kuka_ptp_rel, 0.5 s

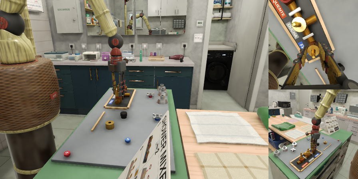R joints -11 23 41 91 0 24 125, 545 97 968, 0 0 -100, 91 -41 0, 35. Torso joints 412. Base. Camera 778 -817 1307, -14 93 -33, 99 14 -2

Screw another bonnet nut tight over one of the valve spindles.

PTP_REL {A1 0.16, A2 -0.02, A3 0.06, A4 -0.21, A5 0.65, A6 0.33, A7 35.88}
GRIP(45.6)
